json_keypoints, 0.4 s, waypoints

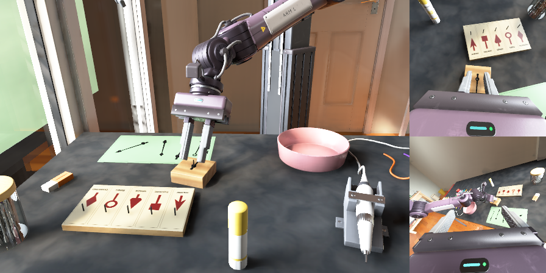R 442 57 360, -5 92 -40, 90 -13 -42, 110. L 491 390 52, 45 34 -83, 60 -80 0, 27. Camera 738 898 341, -44 -80 -40, -87 49 -4
{"right": {"points": [447.4, -52.6, 407.9, 383.3, 66.2, 387.4, 500.2, 48.7, 333.2]}, "left": {"points": [437.3, 349.1, 151.0, 505.1, 370.8, 51.6, 476.4, 408.7, 51.6]}}

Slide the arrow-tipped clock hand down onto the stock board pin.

{"right": {"points": [447.3, -52.8, 407.9, 383.2, 66.0, 387.5, 500.1, 48.6, 333.4]}, "left": {"points": [435.8, 349.1, 151.0, 503.5, 370.8, 51.5, 474.9, 408.7, 51.6]}}
